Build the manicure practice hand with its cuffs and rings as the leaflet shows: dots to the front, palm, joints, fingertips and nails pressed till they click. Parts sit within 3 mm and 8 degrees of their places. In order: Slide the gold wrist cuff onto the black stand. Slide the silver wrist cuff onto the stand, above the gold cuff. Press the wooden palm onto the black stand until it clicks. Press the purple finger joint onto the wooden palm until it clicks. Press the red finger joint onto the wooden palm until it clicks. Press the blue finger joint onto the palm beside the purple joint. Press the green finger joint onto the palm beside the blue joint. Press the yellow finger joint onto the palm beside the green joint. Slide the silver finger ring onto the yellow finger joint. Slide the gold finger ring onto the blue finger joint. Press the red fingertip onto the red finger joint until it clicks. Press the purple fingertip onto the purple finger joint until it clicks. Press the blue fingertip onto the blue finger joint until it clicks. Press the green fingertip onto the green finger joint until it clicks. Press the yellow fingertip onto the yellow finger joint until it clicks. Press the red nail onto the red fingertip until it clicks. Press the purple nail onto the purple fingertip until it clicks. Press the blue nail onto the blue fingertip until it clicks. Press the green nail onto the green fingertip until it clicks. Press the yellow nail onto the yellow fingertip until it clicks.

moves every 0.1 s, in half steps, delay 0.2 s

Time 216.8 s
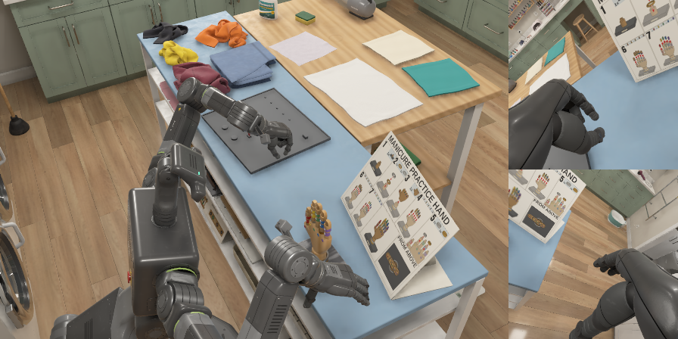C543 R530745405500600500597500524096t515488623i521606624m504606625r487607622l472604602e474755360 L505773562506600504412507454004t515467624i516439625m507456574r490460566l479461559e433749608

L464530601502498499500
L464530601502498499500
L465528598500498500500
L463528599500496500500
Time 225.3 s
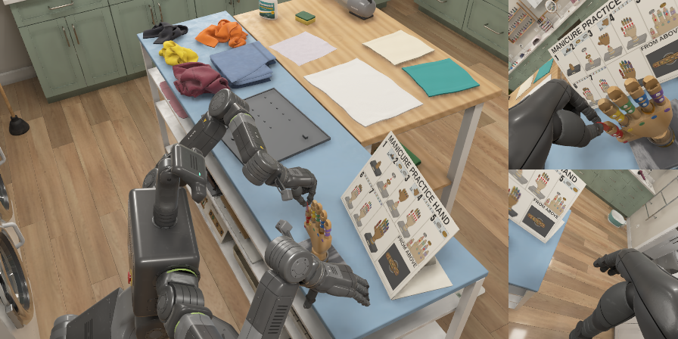C543 R530745405500600500597500524096t515488623i521606624m504606625r487607622l472604602e474755361 L523770501514599506412515455000t516460624i517447626m507455563r490457556l478458551e468730563

L497506502
L498508501
L498508501
L497506502
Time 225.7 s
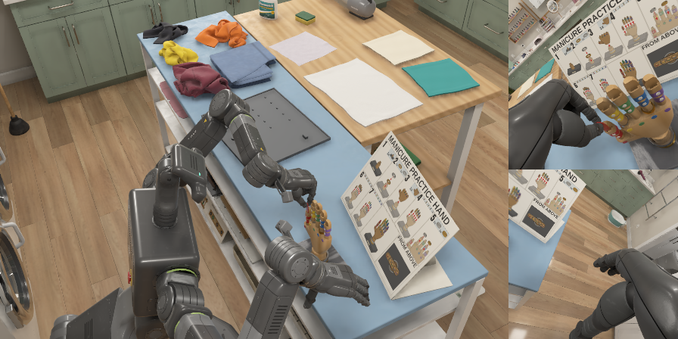C543 R530745405500600500597500524096t515488623i521606624m504606625r487607622l472604602e474755361 L523771502514599506412515454000t516460624i517447626m507455563r490457556l478458551e468730563

L497504502
hold
hold
hold
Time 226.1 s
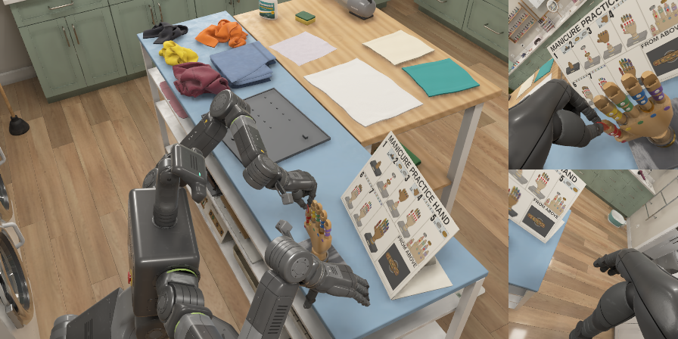C543 R530745405500600500597500524096t515488623i521606624m504606625r487607622l472604602e474755361 L523772502514599506412515455000t516460624i517447626m507455563r490457556l478458551e469731563

L498502501t504478490i504520490m500500501r500500501l501500501
L498508501t506466481i507532481
L497512502500498500500t507461476i509537476
L497514502
L498516501500498500500i509538475m500500499l500500499
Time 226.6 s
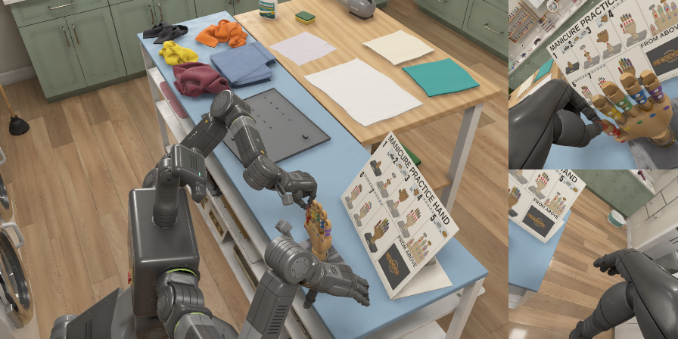C543 R530745405500600500597500524096t515488623i521606624m504606625r487607622l472604602e474755361 L523773502515599506413516454000t515457624i516447625m507455564r490457557l479458552e469731563

L500518503t507464478r499500499
L500518503
hold
hold
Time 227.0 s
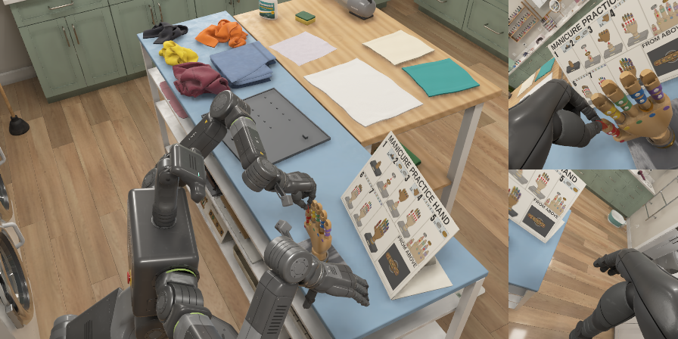C543 R530745405500600500597500524096t515488623i521606624m504606625r487607622l472604602e474755361 L523774502516599506413517453000t515457623i516447626m507455563r489457556l478458551e469731563

L498510501
L498504501t505472485i506531483
L498500501t502490496i502511496
L498500501t500501500i500499500
Li500498500
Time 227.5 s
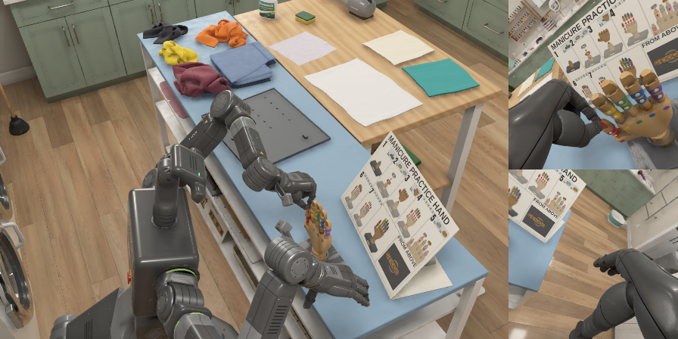C543 R530745405500600500597500524096t515488623i521606624m504606625r487607622l472604602e474755361 L523773501515599506413516453000t515458623i517447626m507455563r489457556l478458551e469731563

L497500502t500501500
Lt500501500i499498500
L498494501t500506500i499495499m500500502r500501501l500501501
L497474502t500508500i499494499r500501502
L493456508i499496500m500501506r500502506l501502505e483480498
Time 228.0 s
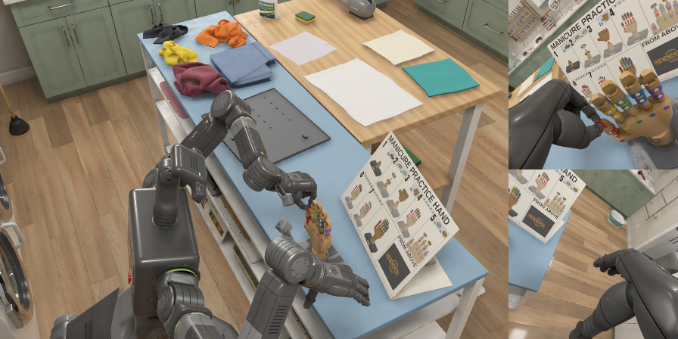C543 R530745405500600500597500524096t515488623i521606624m504606625r487607622l472604602e474755361 L523774502514599506413516453000t515460624i516443626m507455563r489457556l478458551e469731563

L482456539t500503501m500501504r500501504l501501503
L472468575500498500500m500502505l501501505
L464490601i500501500m500502504r500500502l500501504
L461506606500498503500l500501504e451518591
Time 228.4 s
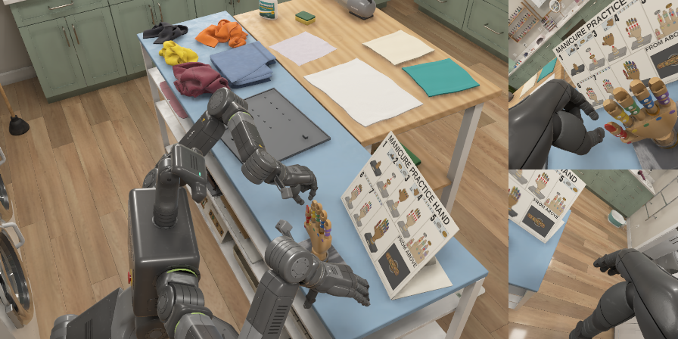C543 R530745405500600501597500524096t515488623i521606624m504606625r487607622l472604602e474755361 L521766506515599506413516453005t515467624i515438626m507456568r490459561l478460555e464729569

L459514605m499500502r500500502
L460516602r500500502
L461520601m500499501r500500502
L463520602500498503500m500499501r500500502e433544580
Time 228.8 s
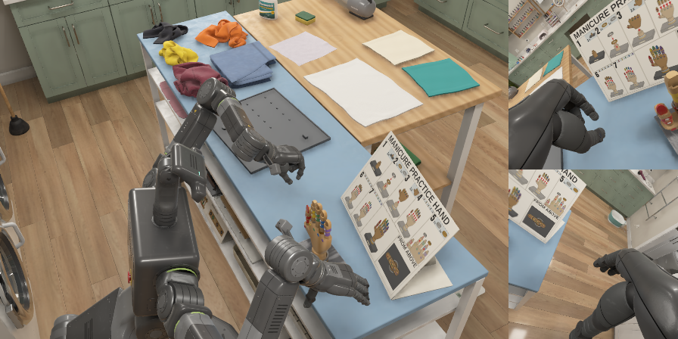C543 R530745406500600500597500524096t515488623i521606624m504606625r487607622l472604602e474755360 L513768528514599506413515452004t515467625i515439626m506458572r490459563l478461559e452735589

L461520606m500499501e425548576
L459518605m500499501e423554570
L461518603500498500500e419558562
L461520603
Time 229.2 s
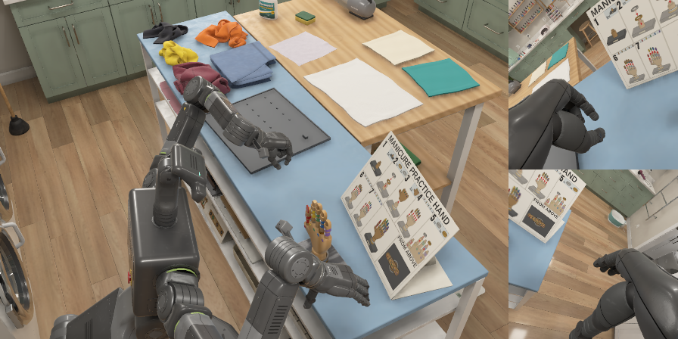C543 R530745405500600500597500524096t515488623i521606624m504606625r487607622l472604602e474755360 L505772550512599506414514452004t515467625i515439626m506457573r490459565l478461559e437745605

L461520603500498503500
L461520603
L461520603
L460520602
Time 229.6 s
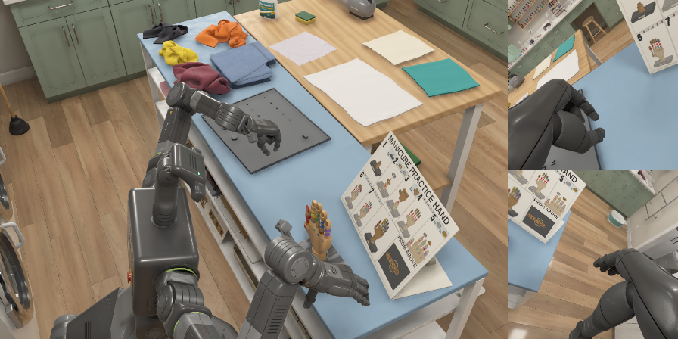C543 R530745406500600500597500524096t515488623i521606624m504606625r487607622l472604602e474755360 L497777572511599505414513451004t515467625i515439626m506457574r490459566l478461559e419760615

L460520602501498502500
L463520602
L463518602500498500500
L461518601
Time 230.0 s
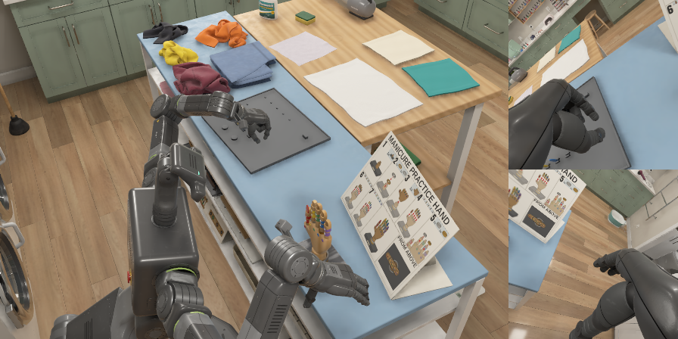C543 R530745406500600500597500524096t515488623i521606624m504606625r487607622l472604602e474755360 L489781594511599506414512450004t515467625i515439626m506456574r490459566l478461559e402774618

L461518603500498500500
L463520602500498503500
L463520602e460536488
L463520599e469536486
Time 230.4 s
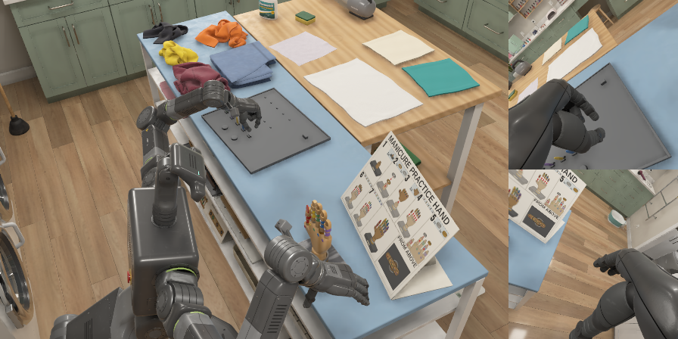C543 R530745406500600500597500524096t515488623i521606624m504606625r487607622l472604602e474755360 L481786615510599505415511449004t515467625i515439626m506456574r490459566l478461559e389784616

L463520602e474530490
L463518602500498500500e478518491
L461520601e484516492
L463520602501498502500
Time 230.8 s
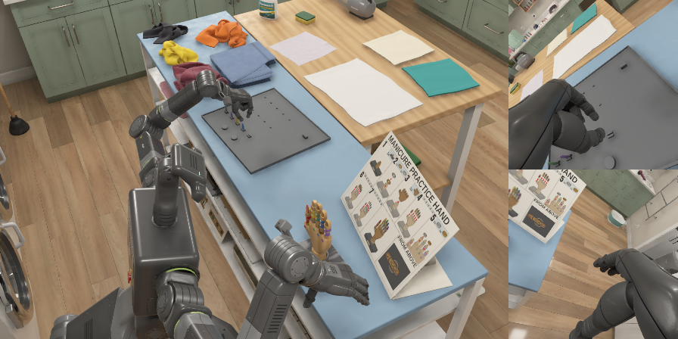C543 R530744406500600500597500524096t515488623i521606624m504606625r487607622l472604602e474755360 L473790637509599504415510449004t515467625i515439626m506456574r490459566l478461559e384790614

L463522602
L462528598501498502500
L465536592
L469544584501498502500
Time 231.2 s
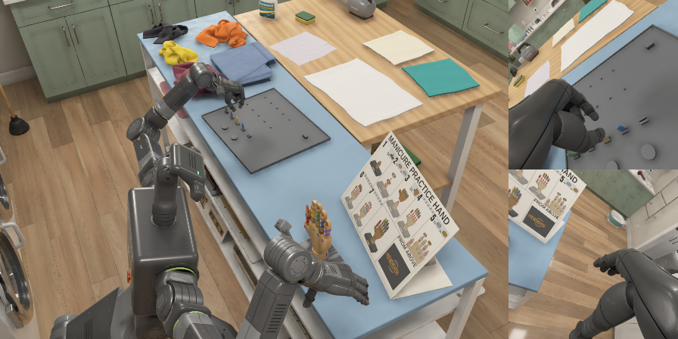C543 R530745406500600500597500524096t515488623i521606624m504606625r487607622l472604602e474755360 L465795659508600504415509448004t515467625i515439626m506456574r490459566l478461559e382790613

L478552560e499506498
L489548531e495512496
L496530511
hold
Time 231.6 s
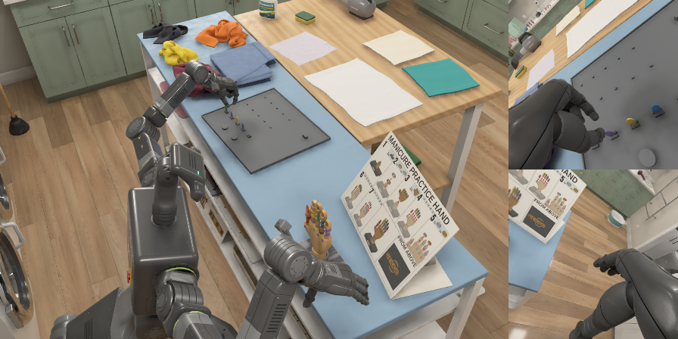C543 R530745406500600500597500524096t515488623i521606624m504606625r487607622l472604602e474755360 L459804673507600504415508447004t515467625i515439626m506456574r490459566l478461559e383790613

L500498497
hold
hold
hold
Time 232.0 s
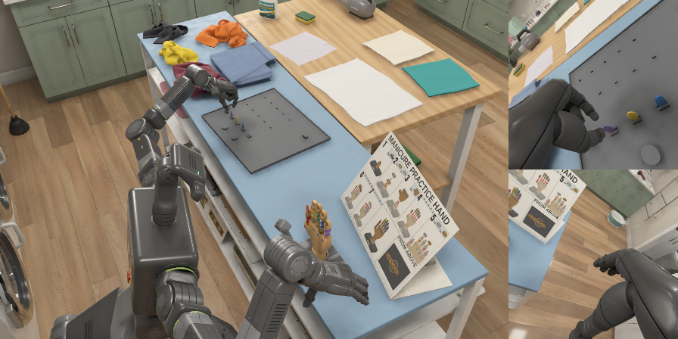C543 R530745406500600500597500524096t515488623i521606624m504606625r487607622l472604602e474755360 L459808675507600504416509447004t515467625i515439626m506456574r490459566l478461559e382792613

L500496497
L502496496
L502496496
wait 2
L500506497500502500500
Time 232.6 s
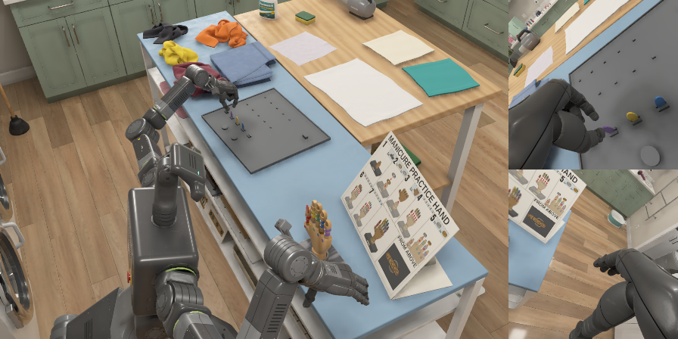C543 R530745406500600500597500524096t515488623i521606624m504606625r487607622l472604602e474755360 L459808675507600505416509447004t515467625i515439626m506456574r490459566l478461559e382791613

L499516498500504500500
L499520498500504500500
L499518498t500496500i500503500
L499512498t500494500i501505500
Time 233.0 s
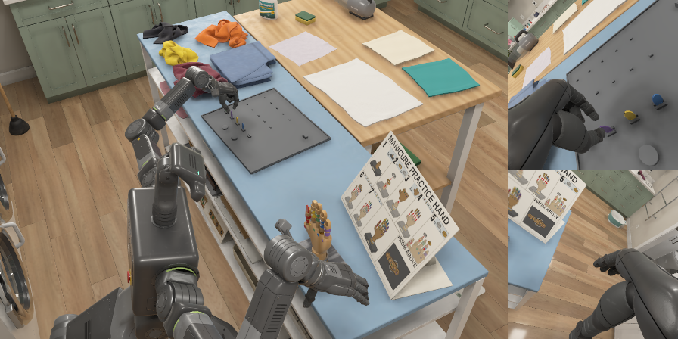C543 R530745406500600500597500524096t515488623i521606624m504606625r487607622l472604602e474755360 L459811675507600504415509449004t515467625i515439626m506456574r490459566l478461559e381792613

L500506500t500494500i501506500
Lt500495500i501506500
Lt500495500i501506500
Lt500495498i500505498
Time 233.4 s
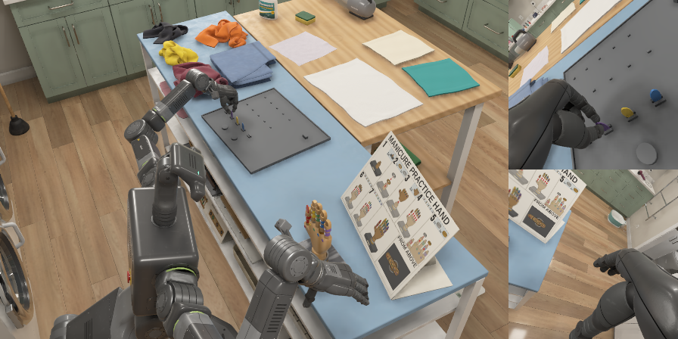C543 R530745406500600500597500524096t515488623i521606624m504606625r487607622l472604602e474755360 L459813675507600504414509449000t515461625i516445626m506456574r490459566l478461559e381792612

Lt501491496i501509496m500500498r500500498l501499498
Lt502487495i502510496m500500497r500500497l501499497
L500496497t502485495i502508496m500500497
L499480496t501486496i501507497m500500497r500500497l501499497
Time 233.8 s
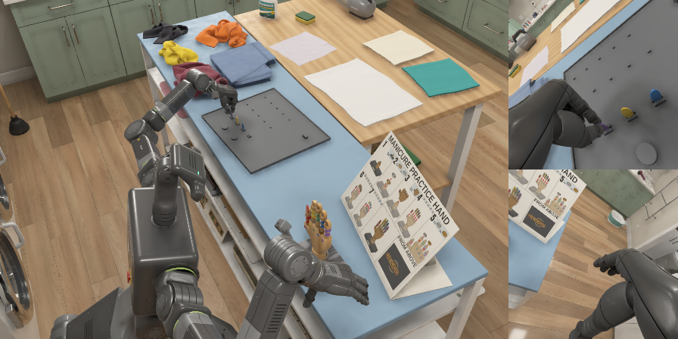C543 R530745406500600500597500524096t515488623i521606624m504606625r487607622l472604602e474755360 L459813675507600504414509449000t515462625i517450625m506456572r490459564l479461558e381792612

L501458492i501507497m500500497r500500497
L511438469
L522432443t502486495i501506497m500500497r500499497l500500498
L530436421502500499500e507500502
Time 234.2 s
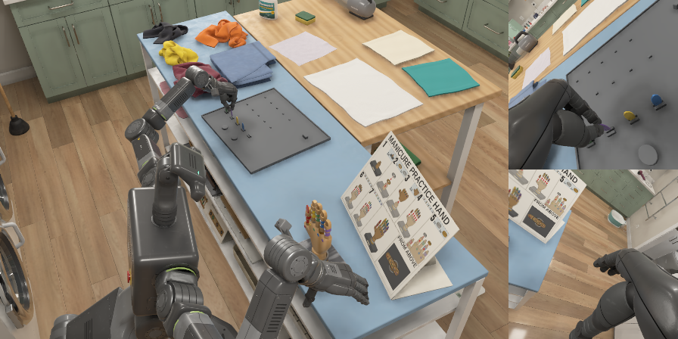C543 R530744406500600500597500524096t515488623i521606624m504606625r487607622l472604602e474755360 L460806672508600504414509449000t515462625i517450625m506456568r490459560l479460555e382791613

L533446409i501506497m500500497r500499497l500500498e504500502
L535456402e504498502
L537462398i501506497m500500497r500499498l500499498e508492504
L537466398499502498500e515488506
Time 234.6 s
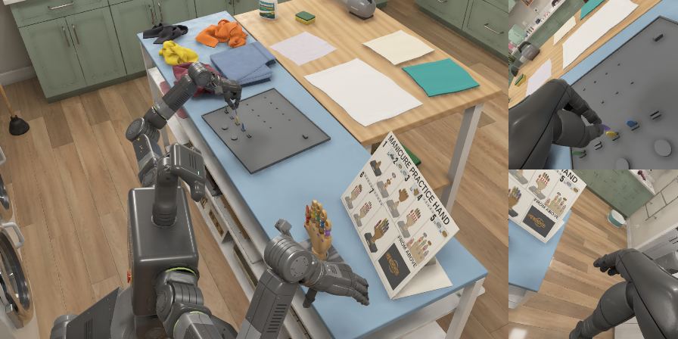C543 R530745406500600500597500524096t515488623i521606624m504606625r487607622l472604602e474755360 L467795654508600505415510449000t515461625i517450625m506456565r490458557l479460552e382791613

L536466399e520486507
L537468398t503486495i501506497m500499499r500499499
L537468398
L537468398
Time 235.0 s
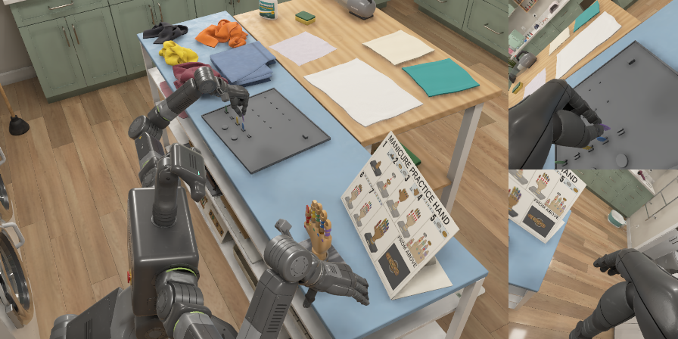C543 R530744406500600500597500524096t515488623i521606624m504606625r487607622l472604602e474755360 L474789636509599505414511449000t515461625i517450625m506456563r490458556l478459551e385789614

L537466398
L537468398
L537468398
L536466399500502497500
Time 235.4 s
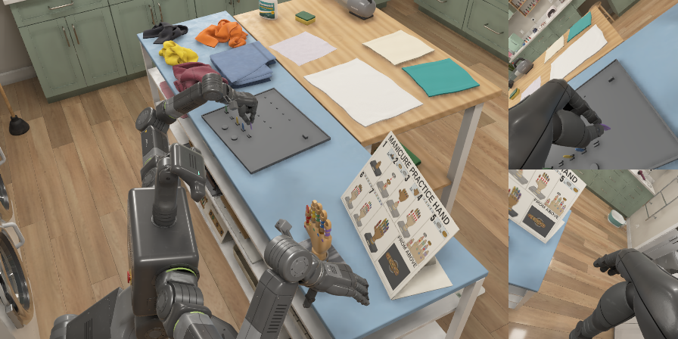C543 R530745406500600500597500524096t515488623i521606624m504606625r487607622l472604602e474755360 L482782614509599505414511449000t515461625i517450625m506455562r490457556l478459551e392782617

L536466399e566438497
L536466399e569430492
L536466399
L537468398
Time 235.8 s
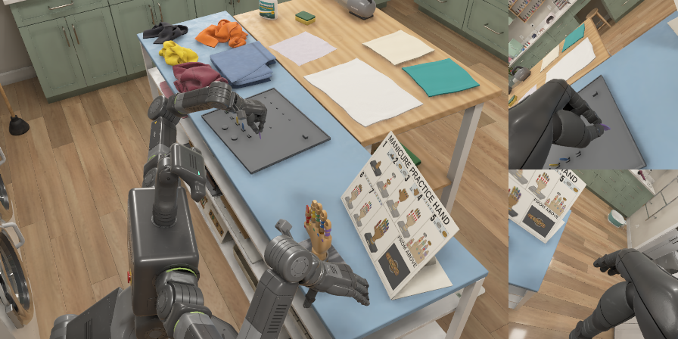C543 R530745406500600500597500524096t515488623i521606624m504606625r487607622l472604602e474755360 L490776593510599506414512450000t515461625i517450625m506455562r490457556l478459551e405771618

L536468399
L534468400e576428461
L534468400
L536466399500500497500
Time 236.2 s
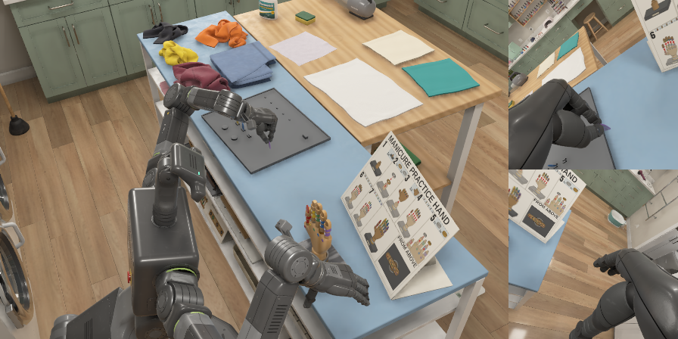C543 R530745406500600500597500524096t515488623i521606624m504606625r487607622l472604602e474755360 L499768569510599506414511450000t515461625i517450625m506455562r490457556l478459551e426752611

L536466399
L534468400e569442432
L536466399e564442423
L533466402e557448420
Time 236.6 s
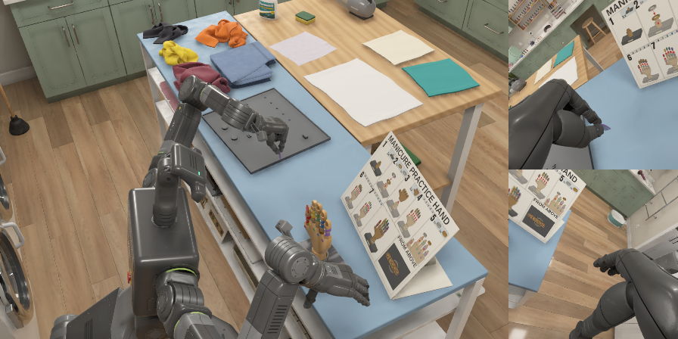C543 R530745406500600500597500524096t515488623i521606624m504606625r487607622l472604602e474755360 L507762547511599506414512450000t515461625i517450625m506455562r490457556l478459551e442738598

L534466400500502497500e556456416
L534468400e551462412
L535468402e548466408
L534468403e541470405
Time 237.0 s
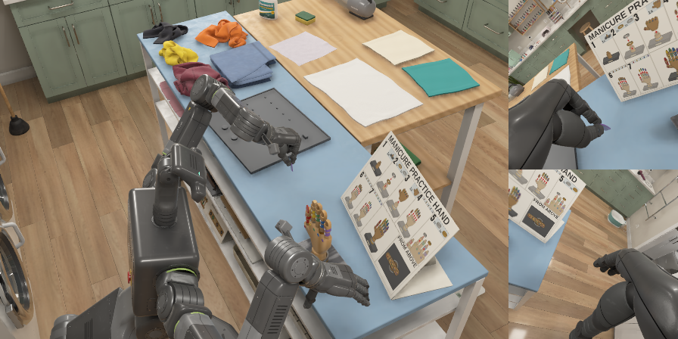C543 R530745405500600500597500524096t515488623i521606624m504606625r487607622l472604602e474755360 L515755526511599506414513451000t515461625i517450625m506455562r490457556l478459551e454728580

L534468403e535476402
L534468400t504485495i501505497l500499500e532482394
L535470402e528488392
L536476399500502497500e526494389
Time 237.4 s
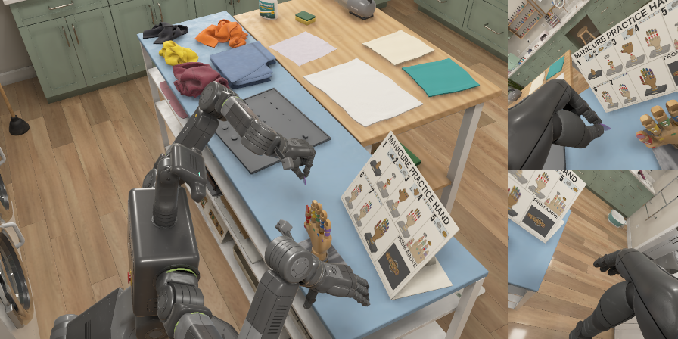C543 R530745405500600500597500524096t515488623i521606624m504606625r487607622l472604602e474755361 L523749505511599506414513451000t515461625i517450625m506455562r490457556l478458551e462723559

L534490400e523504392
L528520412e523514409
L523548432e524524436
L513560462e521524471
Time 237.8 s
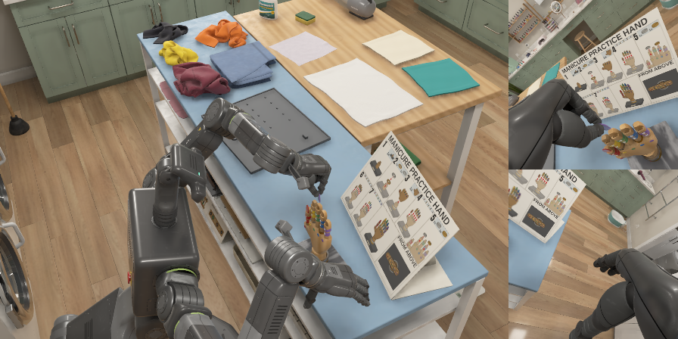C543 R530745405500600500597500524096t515488623i521606624m504606625r487607622l472604602e474755360 L531747484512599507414514451000t516461625i517450625m506455562r490457556l478458551e468723537

L503554488
L498530501
L497508502499500498500
hold
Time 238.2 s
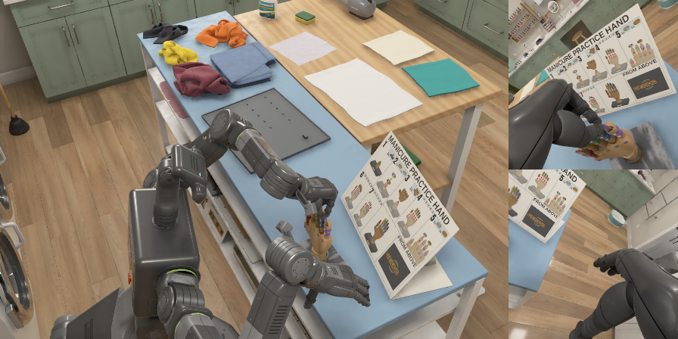C543 R530745406500600500597500524096t515488623i521606624m504606625r487607622l472604602e474755361 L533758479512599507414514451000t516461625i517450625m506455562r490457556l478458551e471727534

hold
hold
hold
L496498505
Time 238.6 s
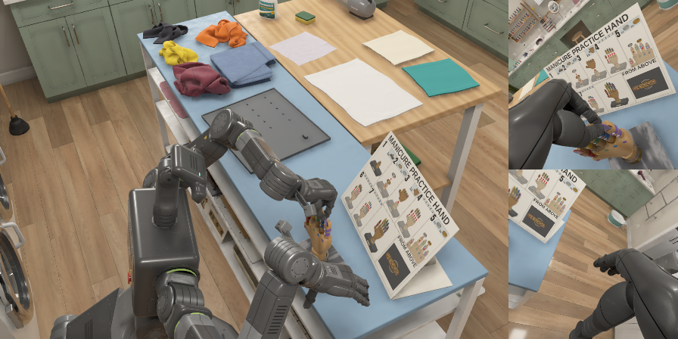C543 R530745405500600500597500524096t515488623i521606624m504606625r487607622l472604602e474755361 L533758478513599506414514451000t516461625i517450625m506455562r490457556l478458551e471727534

L495498506
hold
hold
hold
L497500502498496501500
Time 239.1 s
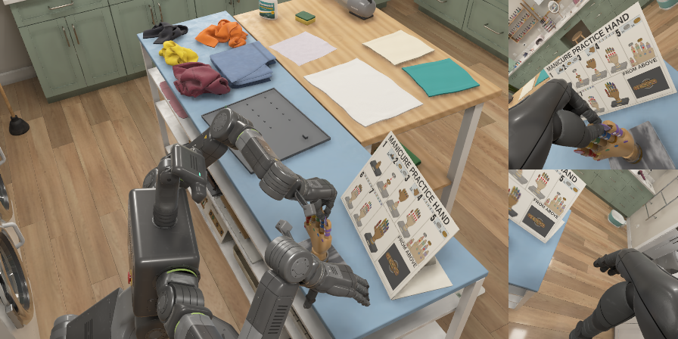C543 R530745405500600500597500524096t515488623i521606624m504606625r487607622l472604602e474755361 L533758479513599506414514451000t516461625i517450625m506455562r490457556l478458551e471727535

L497500502498490504500
L498500504499488506500
L500500503499490506500
L498500501498494504500
L497498502
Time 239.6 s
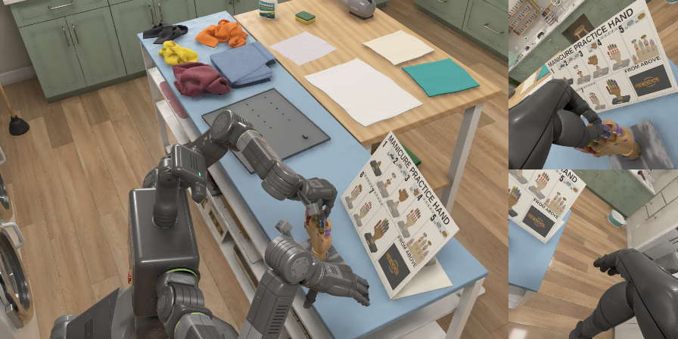C543 R530745405500600500597500524096t515488623i521606624m504606625r487607622l472604602e474755361 L533759479509599506417511446000t516461625i517450625m506455562r490457556l478458551e472728532

hold
hold
L501498504
L508498507
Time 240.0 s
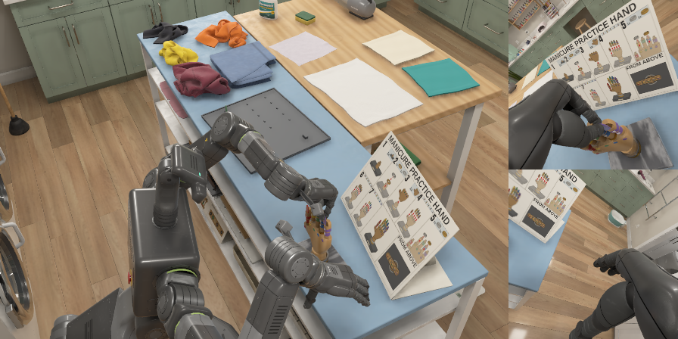C543 R530745405500600500597500524096t515488623i521606624m504606625r487607622l472604602e474755361 L533759479508600506418510444000t516461625i517449625m506455562r490457556l478458551e472728532

hold
L500500503
L497502502
L497504502
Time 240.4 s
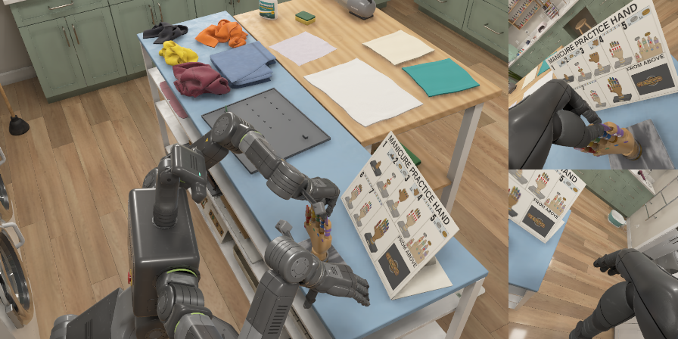C543 R530745405500600500597500524096t515488623i521606624m504606625r487607622l472604602e474755361 L534759480508600506418510444000t516461625i517449625m506455562r490457556l478458551e472728532

L497506502
L497508502
L497506502498500501500
L498508501
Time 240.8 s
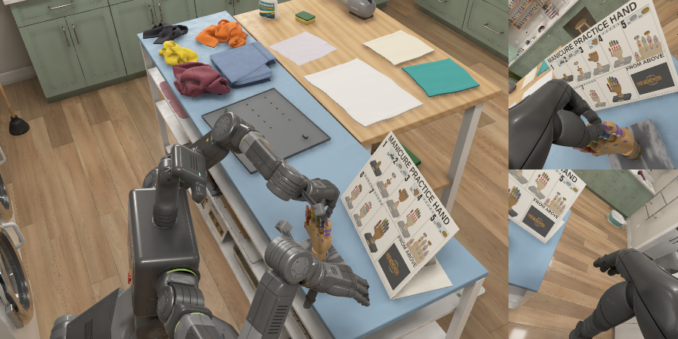C543 R530745405500600500597500524096t515488623i521606624m504606625r487607622l472604602e474755361 L534760480508600506418510444000t516461625i517449625m506455562r490457556l478458551e473729533

hold
hold
hold
L497494502
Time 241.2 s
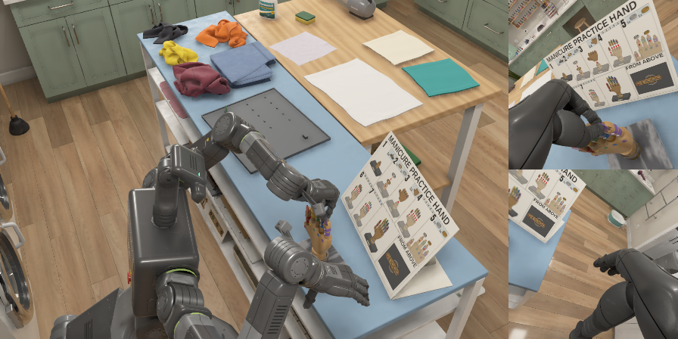C543 R530745405500600500597500524096t515488623i521606624m504606625r487607622l472604602e474755361 L534761480508600505418509444000t516461625i517449625m506455562r490457556l478458551e473729533

L497486502
L497486502
hold
hold
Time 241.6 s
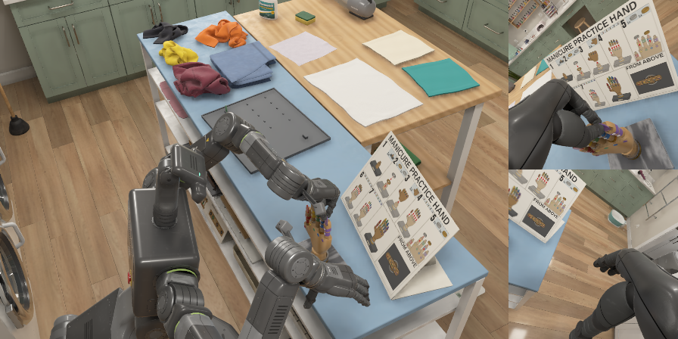C543 R530745405500600500597500524096t515488623i521606624m504606625r487607622l472604602e474755361 L535759480507600505418509444000t516461625i517449625m506455562r490457556l478458551e472729532

hold
L497498502498502497500
L497498502498502494500
L497502502
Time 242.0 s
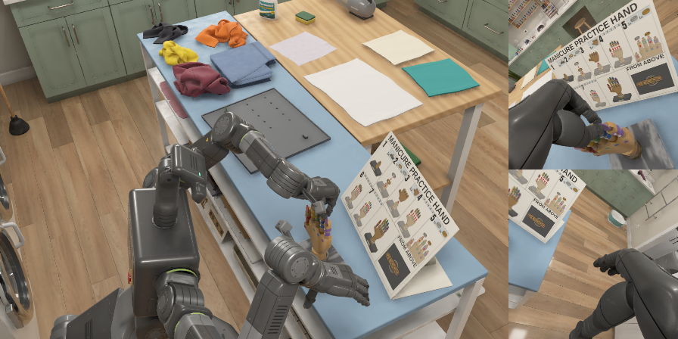C543 R530745405500600500597500524096t515488623i521606624m504606625r487607622l472604602e474755361 L534759480507600505418509444000t516461625i517449625m506455562r490457556l478458551e472729532

L497506502499500498500
L498508501
L498508501
L498506501
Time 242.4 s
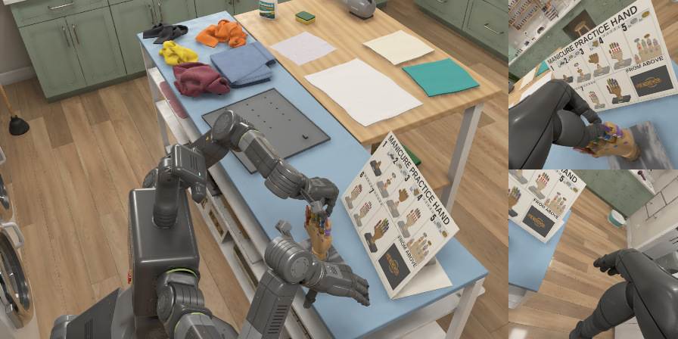C543 R530745405500600500597500524096t515488623i521606624m504606625r487607622l472604602e474755361 L534760480510599504417510445000t516461625i517449625m506455562r490457556l478458551e473729535

L497504502
hold
hold
hold
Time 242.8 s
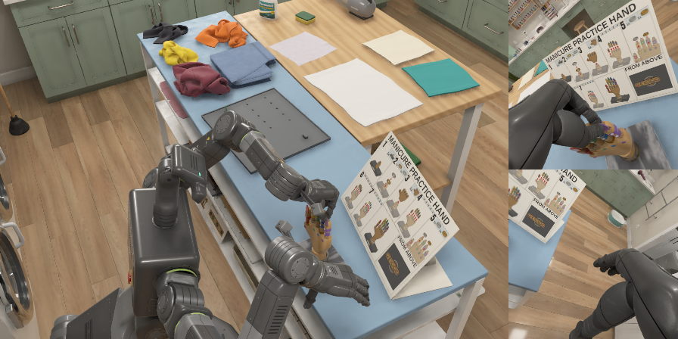C543 R530745405500600500597500524096t515488623i521606624m504606625r487607622l472604602e474755361 L534761480510599504417510445000t516461625i517449625m506455562r490457556l478458551e473729535

L498502501t505474489i503515493m500500502r500500501l501501501
L498508501t507462479i506527483e499498496
L497512502t508458473i508532478m500500501
L497514502t508458474i508535477m500500499
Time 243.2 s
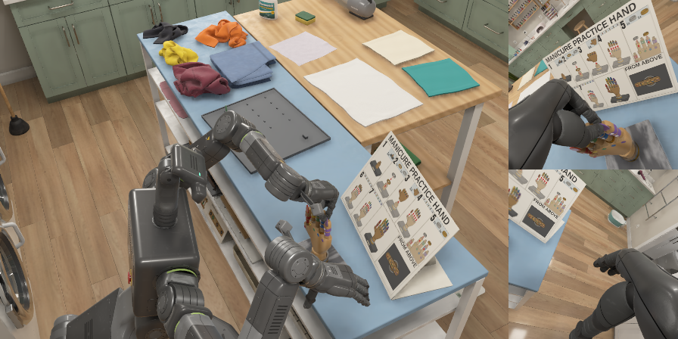C543 R530745405500600500597500524096t515488623i521606624m504606625r487607622l472604602e474755361 L535762480510599504417510445000t515460625i517449625m506455564r490457556l478458551e473729535

L498514501t508460476i509538477l500499499
L498516501t508462477r499500499
Li509540475
Lt508465478i510543473
